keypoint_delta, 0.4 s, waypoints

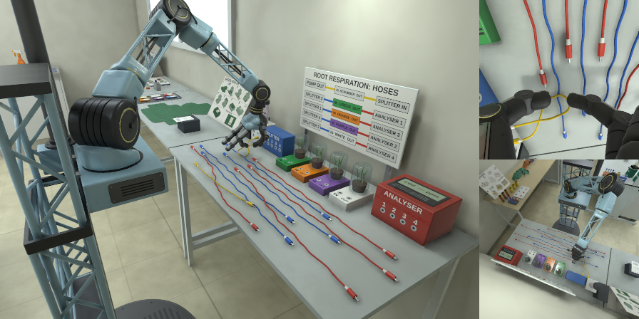R 53 572 1340, -13 99 8, -93 -9 -34, 22, tips 0 -24 158, 30 125 157, 0 22 160, -30 125 157. Base. Camera 659, 0 43 90, 100 0 0

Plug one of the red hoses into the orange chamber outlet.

R514541516510501500508503482t500500500i500500500m500500500r500500500 B500500500
